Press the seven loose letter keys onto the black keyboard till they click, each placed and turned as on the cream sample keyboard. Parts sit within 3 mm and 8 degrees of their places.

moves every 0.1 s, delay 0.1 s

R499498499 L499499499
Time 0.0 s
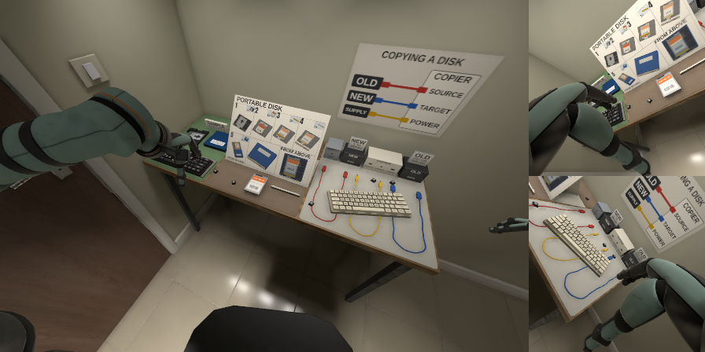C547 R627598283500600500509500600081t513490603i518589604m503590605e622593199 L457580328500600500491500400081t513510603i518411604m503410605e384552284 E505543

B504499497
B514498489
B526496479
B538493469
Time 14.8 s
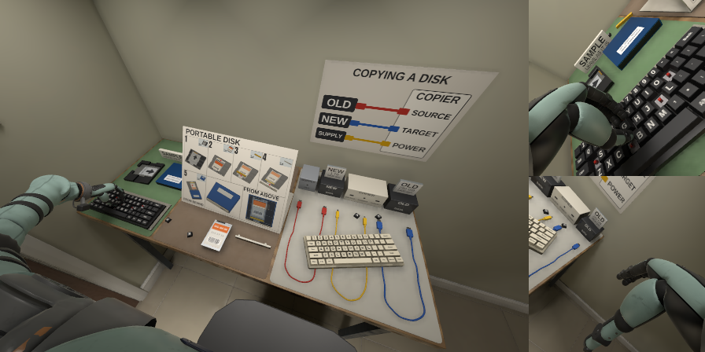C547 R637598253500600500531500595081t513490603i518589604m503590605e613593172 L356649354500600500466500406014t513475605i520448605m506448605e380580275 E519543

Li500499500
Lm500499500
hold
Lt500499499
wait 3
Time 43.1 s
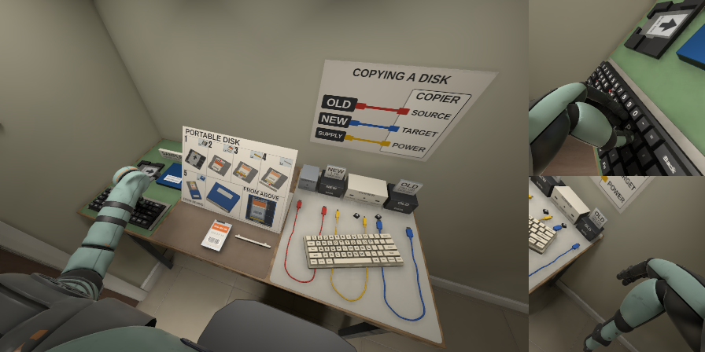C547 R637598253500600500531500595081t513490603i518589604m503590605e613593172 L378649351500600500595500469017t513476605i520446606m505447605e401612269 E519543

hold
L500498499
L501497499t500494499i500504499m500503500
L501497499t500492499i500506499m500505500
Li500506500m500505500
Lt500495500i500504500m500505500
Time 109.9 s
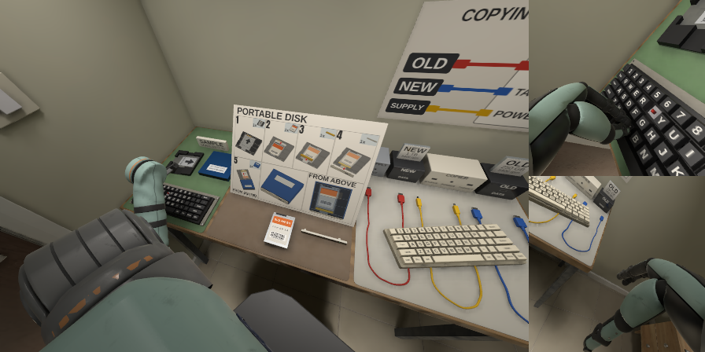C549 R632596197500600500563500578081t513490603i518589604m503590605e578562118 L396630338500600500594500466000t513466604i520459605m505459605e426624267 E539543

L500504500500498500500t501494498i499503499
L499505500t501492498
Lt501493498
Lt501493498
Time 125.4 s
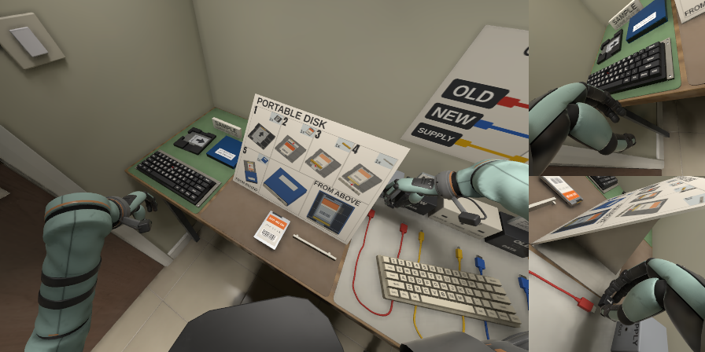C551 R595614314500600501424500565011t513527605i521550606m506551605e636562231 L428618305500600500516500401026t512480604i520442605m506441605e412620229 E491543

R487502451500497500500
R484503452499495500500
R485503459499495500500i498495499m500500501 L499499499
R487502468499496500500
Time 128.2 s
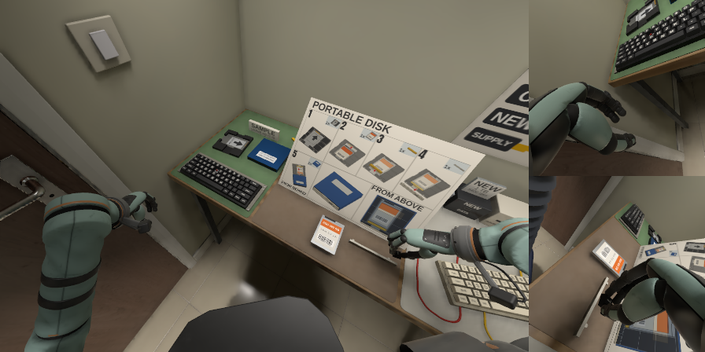C551 R587616283500600500419500559009t513528605i520550606m505549604e634564203 L429618305500600500516500401026t512480604i520442605m506441605e415620229 E491543

hold
hold
hold
hold
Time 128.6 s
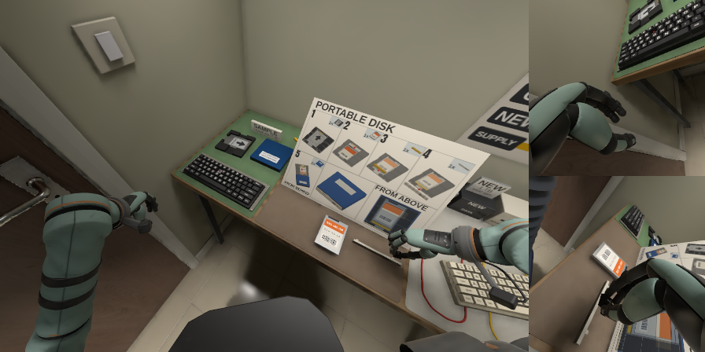C551 R586617283499600500419500559009t513528605i520550606m505549604e630564203 L428617305499600500516500401026t512480604i520442605m506441605e411620229 E491543

hold
hold
Rt501505499m501501501
hold
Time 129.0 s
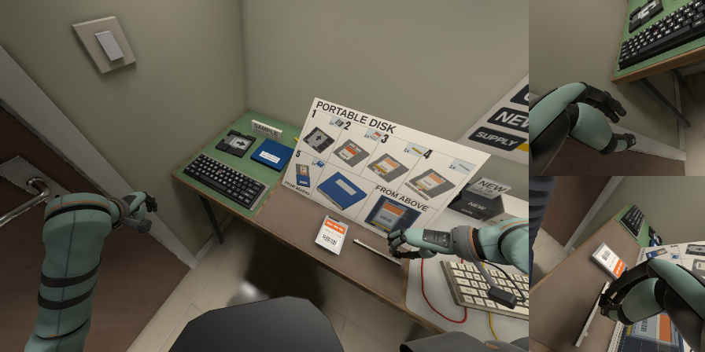C551 R586617283500600500419500559009t513528605i520550606m505549605e631564204 L428618305500600500516500401026t512480604i520442605m506441605e412620229 E491543

hold
R496499501
R491499503
R486499506
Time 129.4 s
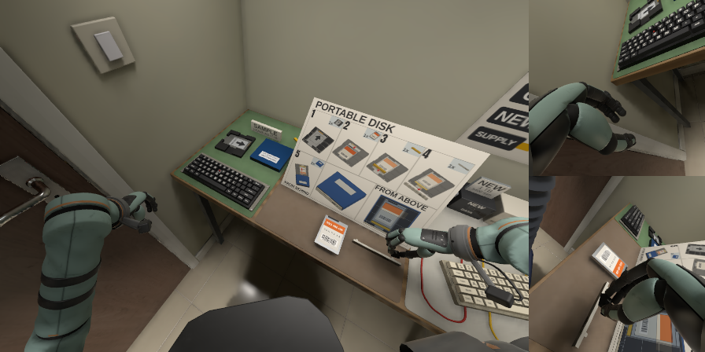C551 R584617284500600500419500559009t512528605i520550606m506549605e632564206 L428618305500600500516500401026t512480604i520442605m506441605e412620229 E491543

R482500509
R477500512500501500500
R474501514
R474501514501501500500t501506498
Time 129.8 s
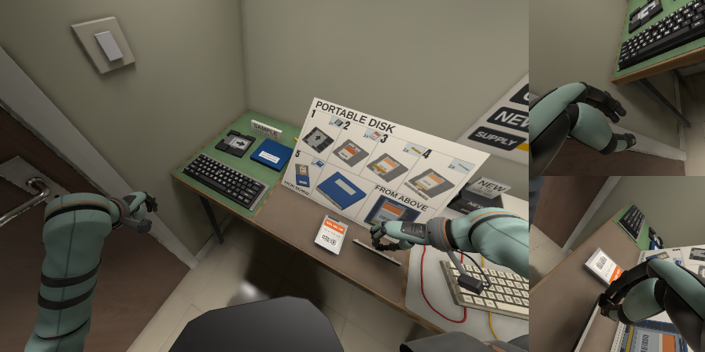C551 R576618288500600499420501559009t512528605i520550606m506549605e634565214 L428618305500600500516500401026t512480604i520442605m506441605e412620229 E491543

R475500512
R478499510500501501500t502506498
R481499509500501501500m500499500
R483500508501501500500
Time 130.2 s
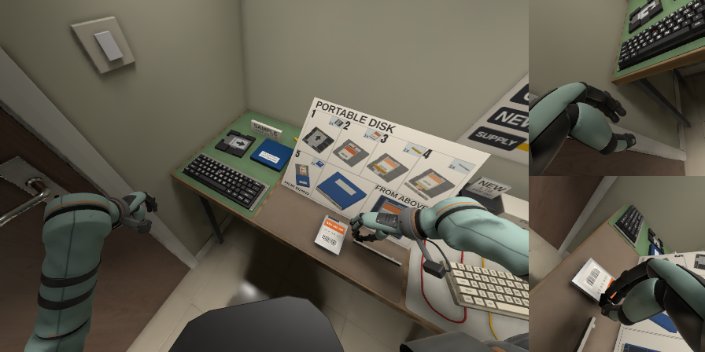C551 R565619294500600499420500561009t512528604i520550606m506549605e636566231 L428618305500600500516500401026t512480604i520442605m506441605e412620229 E491543

R484500508e497511521
R485500507
R485500507500501501500t502505499
R485500507m500500499
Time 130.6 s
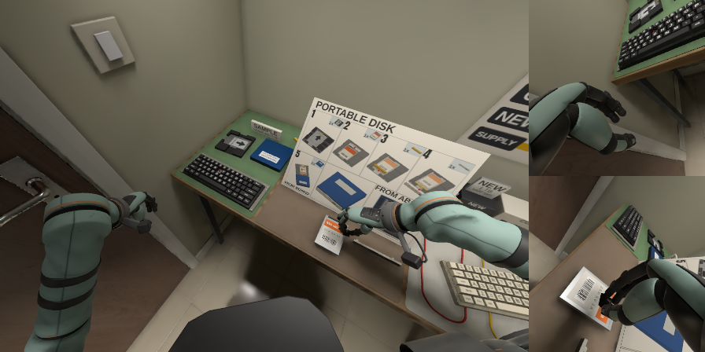C551 R559620298500600500421500561009t512528604i520550606m506549605e635569238 L428618305500600500516500401026t512480604i520442605m506441605e412620229 E491543

R484499508
R484499508t502505499m500501500
R483500508500501500500
R481500510
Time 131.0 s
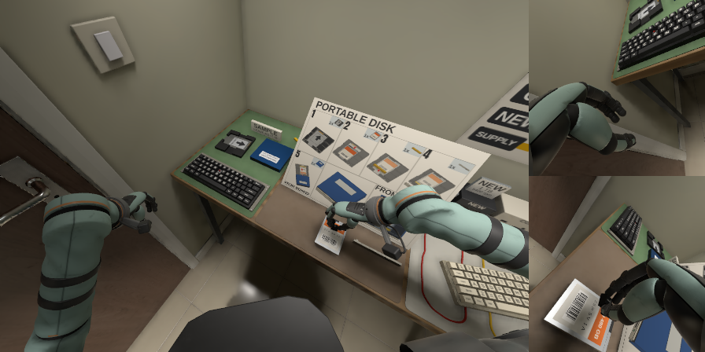C551 R551620302500600500422500562009t513528605i520550606m506549605e631576249 L428618305500600500516500401026t512480604i520442605m506441605e412620229 E491543

R479500511
R476501512501501500500
R474501513t502506498m500499500
R472502514500501500500
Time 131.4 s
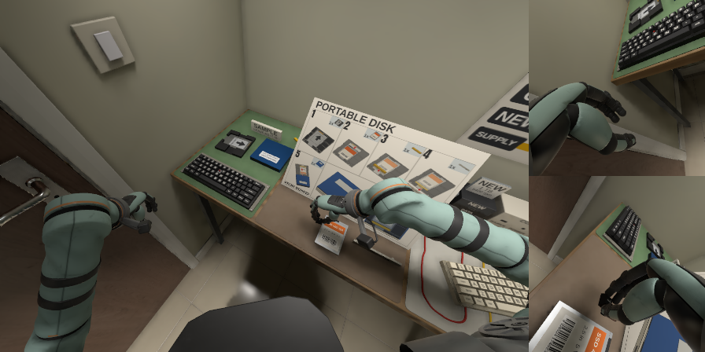C551 R542621307500600500423500563009t513528605i520550606m506549605e626583258 L428618305500600500516500401026t512480604i520442605m506441605e412620229 E491543

R471503515500501500500e473524526
R473506514
R477509511501502501500
R484513508
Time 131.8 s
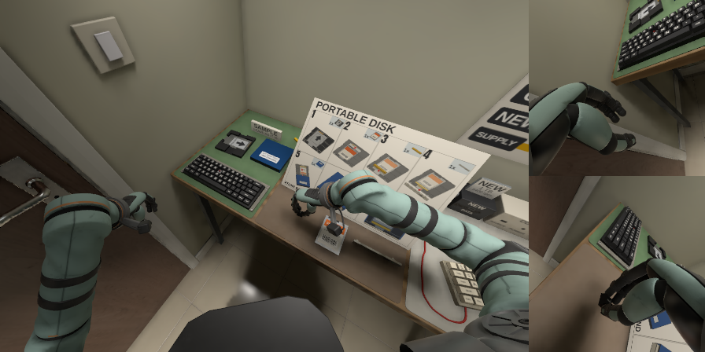C551 R530624314500600500423501564009t513528604i520550606m506549605e615593269 L428618305500600500516500401026t512480604i520442605m506441605e412620228 E491543

R490515505
R496512501
R499508499t502505499
R500507499500501500500
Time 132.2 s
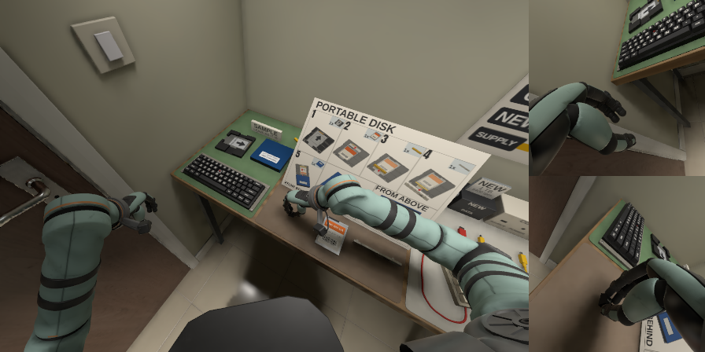C551 R526631316500600500424500565009t513528604i520550606m506549605e610599269 L428618305500600500516500401026t512480604i520442605m506441605e412620228 E491543

R500507499
R500505499m500501500
R500503499t501504499i500496499
Rt500501500i500499500m499500500
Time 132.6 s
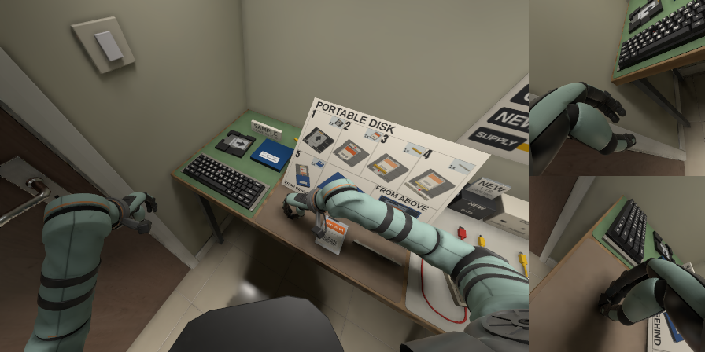C551 R526634316500600500425500566009t513528604i520550606m505549605e609600268 L428618305500600500516500401026t512480604i520442605m506441605e412620228 E491543

Rt500499500i500501500m500501500
Rt500499500i499501500
Rt500498500i499502500m501502500
Rt500498500i500503500m500503501
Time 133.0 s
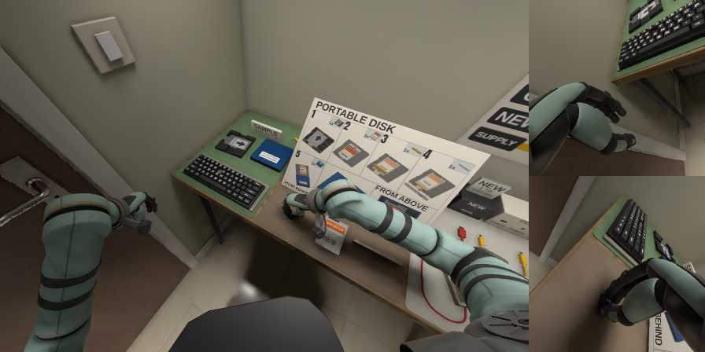C551 R526634316500600500425500566012t513526605i520552606m505550605e609600268 L428618305500600500516500401026t512480604i520442605m506441605e412620228 E491543

Rt500495500i500507500m500507501
R500499499t500496500i500505499m500506500
hold
hold
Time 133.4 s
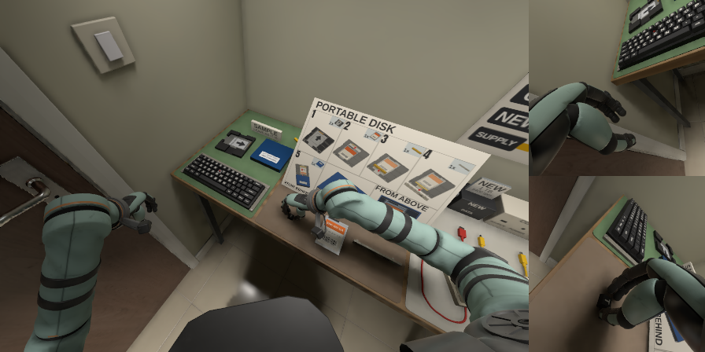C551 R526634316500600500425500566022t512522605i520557606m506556605e609600268 L428618305500600500516500401026t512480604i520442605m506441605e412620228 E491543

hold
hold
R499498499500493500500i500499500
R499498498500485500500
R499500497500483500500
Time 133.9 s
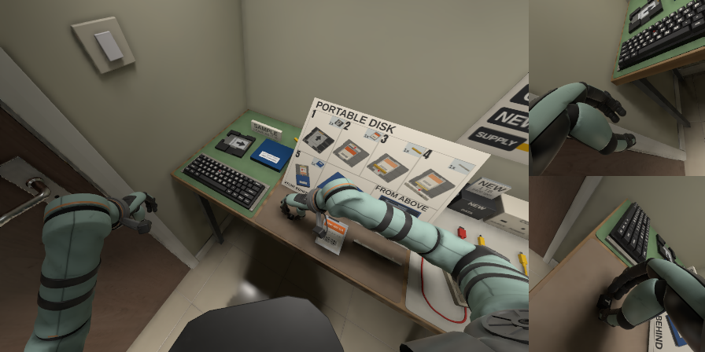C551 R526634316500600500420500560023t512521605i520557605m506557605e610600269 L428618305500600500516500401026t512480604i520442605m506441605e412620228 E491543

R499502497500485500500
R499501498500491500500
hold
hold
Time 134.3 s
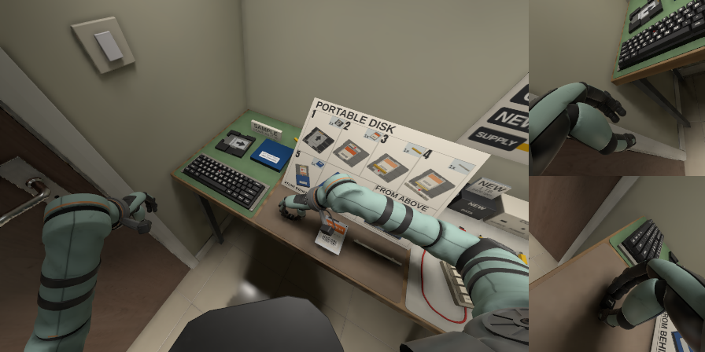C551 R526635315500600500410500544023t512521605i520557605m506557605e611596271 L428618305500600500516500401026t512480604i520442605m506441605e412620228 E491543

Rt500504500i500498500m500497500
Rt500506500i500496500m500495500
Ri500495500
Rt500507499i500495500m500495500
Rt500507499i500495500m500495500
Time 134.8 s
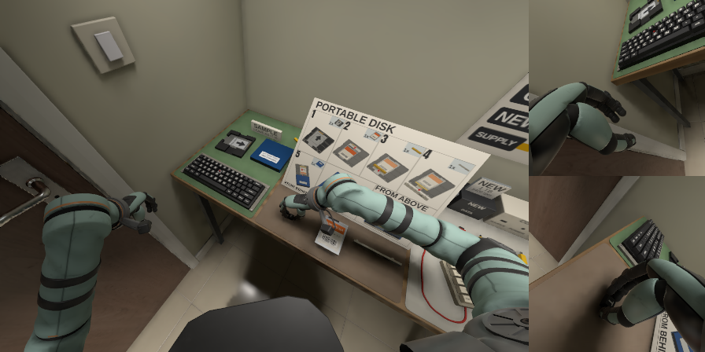C551 R526635315500600500410500545016t512524605i520553605m506553605e611596271 L428618305500600500516500401026t512480604i520442605m506441605e412620228 E491543

Rt500502500i500495500m500495500
Rt501504499i500499499m500499499
Rt501507498i499499499m499499499
hold
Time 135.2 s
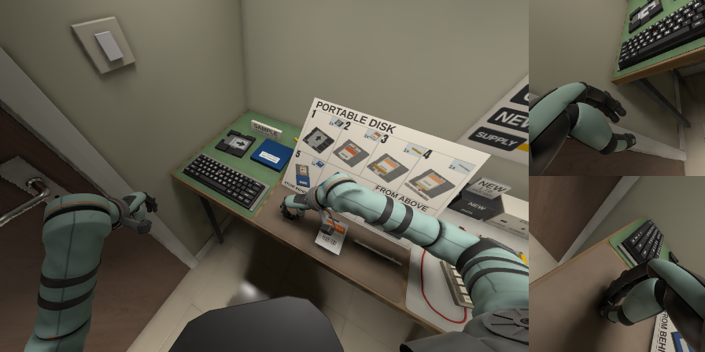C551 R526635315500600500410500545012t513526605i520551605m506551605e611596271 L428618305500600500516500401026t512480604i520442605m506441605e412620228 E491543

Rt501509498i500496499m500496499
Rt500508498
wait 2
R500493499
R500485499
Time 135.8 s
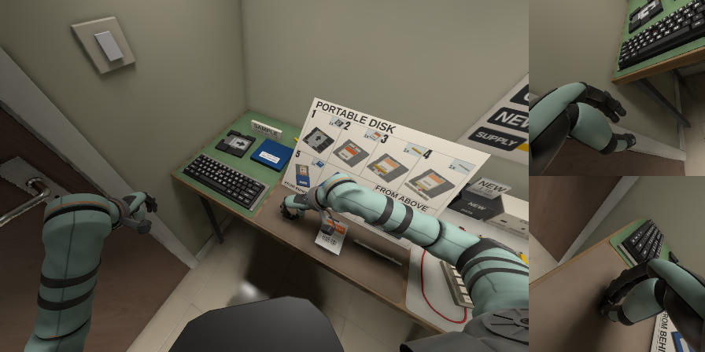C551 R526635315500600500410500545011t512527605i521551605m506551606e611596272 L428618305500600500516500401026t512480604i520442605m506441605e412620228 E491543

R498475501
R493468504e496489517
R482469511500501500500
R471475518
